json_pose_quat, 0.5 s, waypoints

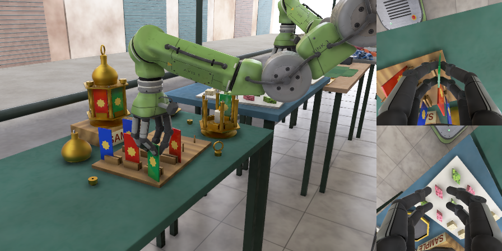R 392 -460 203, 0 0 -100, 61 79 0, 28, tips 19 -22 146, 18 22 146, -18 22 146, -18 -22 146. L 448 331 101, 0 -1 -100, 22 97 -1, 0, tips 19 7 146, 18 -7 146, -18 -7 146, -18 7 146. Base. Camera -38 878 422, 54 -77 -34, -82 -57 0
{"right": {"position": [0.392, -0.460, 0.203], "rotation": [0.001, -0.322, -0.947, 0.002], "gripper": 0.028, "thumb": [0.019, -0.022, 0.146], "index": [0.018, 0.022, 0.146], "middle": [-0.018, 0.022, 0.146], "ring": [-0.018, -0.022, 0.146]}, "left": {"position": [0.448, 0.331, 0.101], "rotation": [0.002, 0.113, 0.994, -0.003], "gripper": 0.000, "thumb": [0.019, 0.007, 0.146], "index": [0.018, -0.007, 0.146], "middle": [-0.018, -0.007, 0.146], "ring": [-0.018, 0.007, 0.146]}, "base": [0.000, 0.000, 0.000]}

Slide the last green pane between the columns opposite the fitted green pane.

{"right": {"gripper": 0.029, "thumb": [0.018, -0.023, 0.146], "index": [0.018, 0.023, 0.146], "middle": [-0.018, 0.023, 0.146]}, "left": {"position": [0.449, 0.331, 0.171], "thumb": [0.019, -0.013, 0.134], "index": [0.018, 0.022, 0.127], "middle": [-0.018, 0.023, 0.126], "ring": [-0.018, -0.023, 0.127]}}
